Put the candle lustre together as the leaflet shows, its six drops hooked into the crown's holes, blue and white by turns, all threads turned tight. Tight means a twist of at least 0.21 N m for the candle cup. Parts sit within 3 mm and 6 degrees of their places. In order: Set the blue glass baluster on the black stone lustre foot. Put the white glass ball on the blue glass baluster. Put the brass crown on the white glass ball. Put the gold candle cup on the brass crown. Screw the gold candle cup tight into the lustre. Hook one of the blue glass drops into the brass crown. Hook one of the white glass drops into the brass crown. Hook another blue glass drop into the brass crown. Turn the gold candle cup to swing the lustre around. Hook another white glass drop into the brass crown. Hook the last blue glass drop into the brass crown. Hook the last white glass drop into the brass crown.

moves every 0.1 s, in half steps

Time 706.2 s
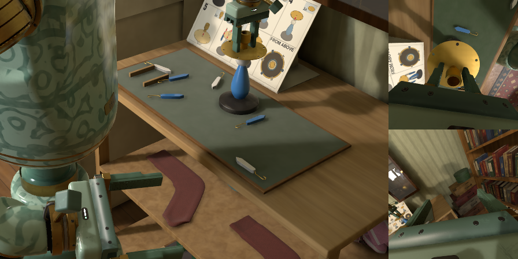C535 R498645409595507531529525408110e376632409 L537689622500600499420500440043e491582642

L500500500500500500460
L498500500500500500470
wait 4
L500502500
hold
hold
hold
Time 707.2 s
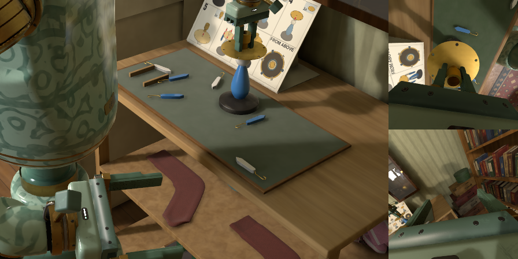C535 R498645409595507531529525408110e376632409 L537689622500600499420500440029e491582642

L498502500498500500515
L498500500
hold
hold
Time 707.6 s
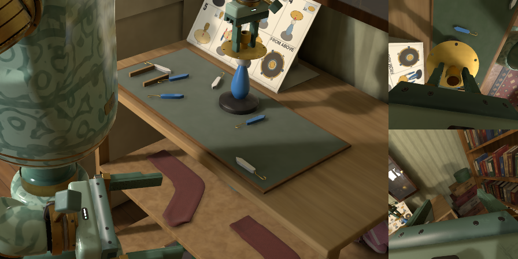C535 R498645409595507531529525408110e376632409 L537689621500600499420499440044e491582643

L502500502500500500460
L502500502500500498460
L500500500500500500471
hold
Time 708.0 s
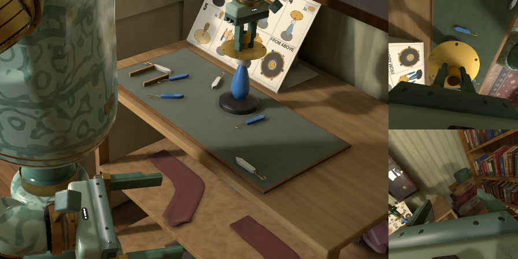C535 R498645409595507531529525408110e376632409 L537689622500600499420499440029e491582643

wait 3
L500502500
hold
L500502500500500500500
hold
hold
L500502500500500500515
L500500500
hold
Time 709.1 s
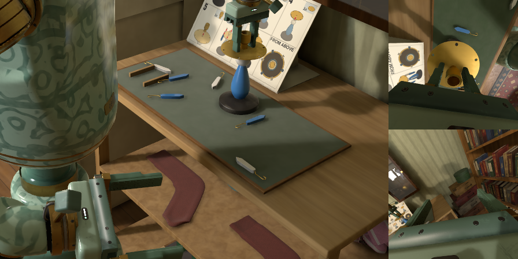C535 R498645409595507531529525408110e376632409 L537689622500600499420499440044e491582643

hold
L500500500500500500460
L500500500500500500460
L500500500500500500460
